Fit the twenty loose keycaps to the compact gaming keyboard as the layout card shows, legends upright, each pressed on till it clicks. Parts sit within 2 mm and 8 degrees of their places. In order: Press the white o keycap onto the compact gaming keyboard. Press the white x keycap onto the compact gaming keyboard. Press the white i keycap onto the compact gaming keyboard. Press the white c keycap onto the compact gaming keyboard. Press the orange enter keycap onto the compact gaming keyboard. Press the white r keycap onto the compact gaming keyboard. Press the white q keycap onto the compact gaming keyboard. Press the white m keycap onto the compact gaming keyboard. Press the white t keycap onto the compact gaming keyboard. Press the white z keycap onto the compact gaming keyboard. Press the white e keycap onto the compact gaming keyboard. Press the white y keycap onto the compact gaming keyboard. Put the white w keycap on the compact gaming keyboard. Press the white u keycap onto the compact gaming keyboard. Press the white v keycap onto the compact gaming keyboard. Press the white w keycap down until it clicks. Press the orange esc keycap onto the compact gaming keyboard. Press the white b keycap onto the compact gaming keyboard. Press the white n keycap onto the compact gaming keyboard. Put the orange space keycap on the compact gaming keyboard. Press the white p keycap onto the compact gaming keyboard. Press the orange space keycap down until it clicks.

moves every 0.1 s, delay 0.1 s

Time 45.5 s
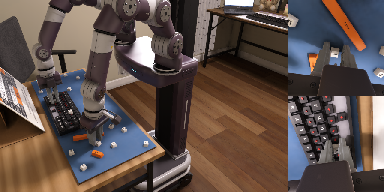C533 R396650472505599491414500449014e426542510 L453658414491599506556500583025e481538434

R500500501500500500511 L499500501500500500487
R500499502
hold
L501499501
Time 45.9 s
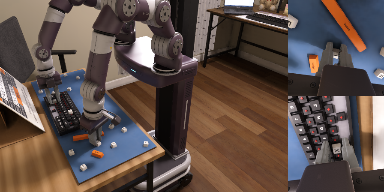C533 R396650472505599491414500449025e426542510 L453658414491599506556500583015e481539434

R502497502 L501497501
R504490507501504500500 L500485502
R508483517503509499500 L496472507500502500500
R517486535507519497500 L483469523500506500500
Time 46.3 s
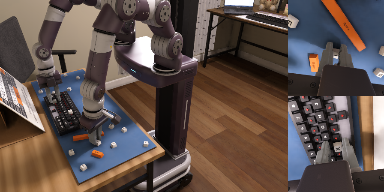C533 R397649473505600492413500450025e427541511 L453656414491599506556500583015e482537435

R526493552511528496500 L469475539500510499500
R530498560514533496500 L461485549500513499500
R530499562515534497500 L458494552501514500500
R530499561516534499500 L458498553501514500500
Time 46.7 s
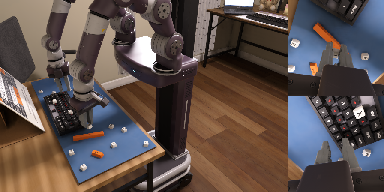C533 R406645492509600502402509485025e431532518 L442646428493600506566500575015e479531446

R531500561516534500500 L459499553501514500500
R531503561515534501500 L458499552501514501500
R529506557514532503500 L460501550501513502500
R523509543510524503500 L469505539501510502500
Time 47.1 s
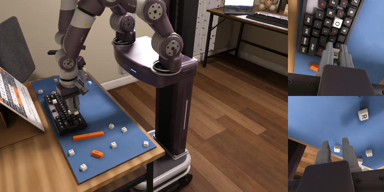C533 R419646517514597517407507535025e434528525 L425646449495600508580499560015e469533458

R515510527505515502500 L480508525501507501500
R508507512502507501500 L491506512
hold
hold
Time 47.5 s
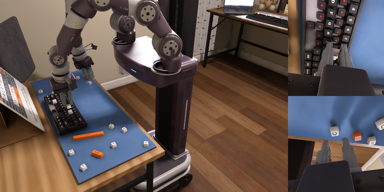C533 R426650530516596522419501558025e433529528 L416648461496600509586499551015e463538464

hold
hold
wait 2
R501500500 L501500500
hold
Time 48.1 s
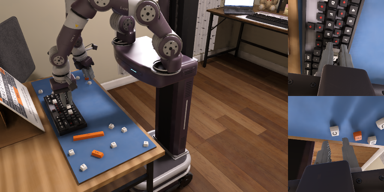C533 R426650530516596522419500558025e433529528 L416648461495599509586500551015e463538464

hold
L501499500
hold
R501501500 L501501500
R501505501500501500500 L500505500500500501500
R501508501 L500509500
R501508500 L500509500
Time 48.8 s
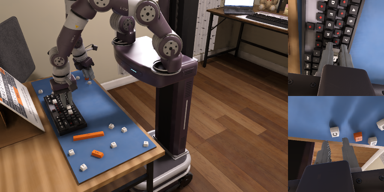C533 R426651530516596522419500558025e432530527 L416649461495599509586500551015e463538464

R500507500 L500508500
R501505500 L501507500
R501503500 L501505500
R500502500 L500505500
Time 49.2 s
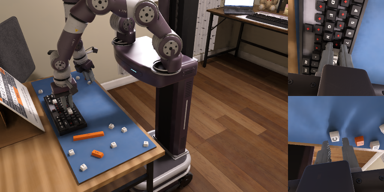C533 R426654530517596522419500559025e430532526 L415653461494599509586500551015e462540464

L500503500
L500501500
R501499500500500500487 L500499500500500500510
R501499500
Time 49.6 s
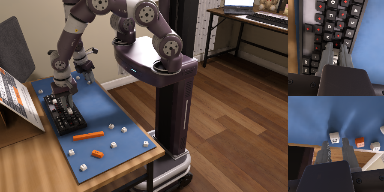C533 R426655530517596522419500559025e429533526 L415653461495599509586500551015e461541464

L501499500500500501500
hold
R501493499 L504494497500499500500
R500481498500499501500 L507486490500498500500
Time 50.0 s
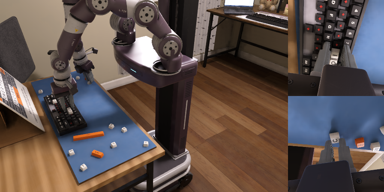C533 R426655530517596522419500559014e430533526 L415653461494599509586500551025e462540464

R494474487499493501500 L516484478499494499500
R485475470498483502500 L528491462499489498500
R478481456498474502500 L535497451498486497500
R475488449498470502500 L537500446498485497500
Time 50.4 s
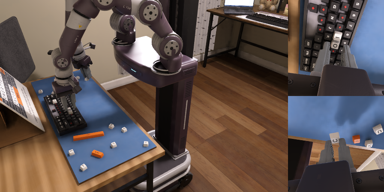C533 R423646524512597522413500549014e435527526 L422648452495600508581500559025e467536459

R475494448498470502500 L538500446498485497500
R474498449499470502500 L538500447497486497500
R474499449500469502500 L538500447496486497500
R474500449501469502500 L538501447497485497500
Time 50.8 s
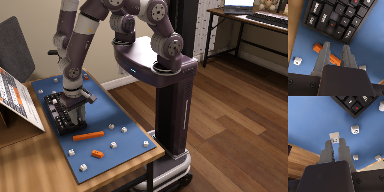C533 R412643503500597524400498508014e437529517 L436648429497600505567499575025e474534448

R475501448502470502500 L538503448497485497500
R475501448502470501500 L537507448497485497500
R478503457502474499500 L531510456498487498500
R485507470501482498500 L522511470499491499500
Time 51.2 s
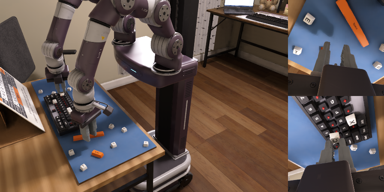C533 R401643481488596524407497465014e436538506 L451650407499600501549499587025e481535436

R492508484500490499500 L512509484
L505504494498498500500
R499501500
hold
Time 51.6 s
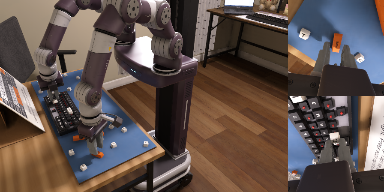C533 R396645472486596524414500449014e434544501 L457654398500600501541500591025e484539430

hold
hold
hold
L499498502
hold
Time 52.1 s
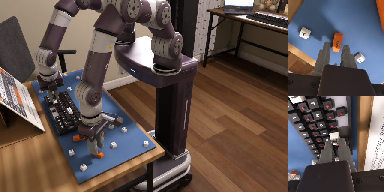C533 R396645472486596523414500449014e434544501 L457654398500600500541500591025e484539430

hold
hold
R500503502 L500503502
R499506503 L500507503500499499500
